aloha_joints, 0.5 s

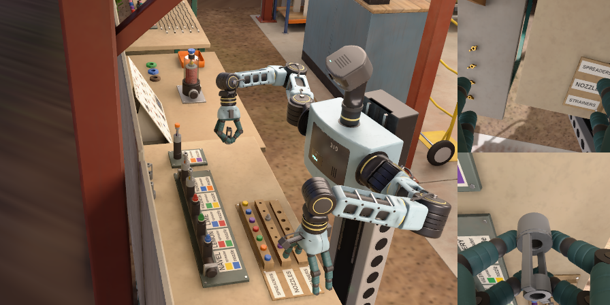R joints 89 123 -81 131 -66 89 24, 264 -393 1000, 8 32 -94, -97 26 1, 20, tips 20 -18 128, 19 18 130, -19 4 125, -19 -5 125. L joints 134 65 -116 86 -73 106 -70, 462 400 1126, 0 0 -100, 0 -100 0, 112, tips 19 66 131, 19 -66 131, -19 -66 131, -19 66 131. Torso joints 678. Base. Camera 1113 1166 2076, -40 -74 -54, -89 45 5
[2.345, 1.127, -2.023, 1.504, -1.273, 1.851, -1.225, 1.00, 0.019, 0.066, 0.131, 0.019, -0.066, 0.131, -0.019, -0.066, 0.131, -0.019, 0.066, 0.131, 1.556, 2.153, -1.406, 2.292, -1.149, 1.548, 0.418, 0.18, 0.020, -0.018, 0.128, 0.019, 0.018, 0.130, -0.019, 0.004, 0.125, -0.019, -0.005, 0.125, 0.678, 0.000, 0.000, 0.000]

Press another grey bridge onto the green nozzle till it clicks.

[2.346, 1.129, -2.023, 1.505, -1.273, 1.852, -1.224, 1.00, 0.019, 0.066, 0.131, 0.019, -0.066, 0.131, -0.019, -0.066, 0.131, -0.019, 0.066, 0.131, 1.516, 1.698, -1.241, 2.280, -1.207, 1.470, 1.036, 0.05, 0.019, 0.019, 0.105, 0.019, -0.033, 0.079, -0.019, -0.034, 0.087, -0.019, 0.033, 0.087, 0.678, 0.000, 0.000, 0.000]
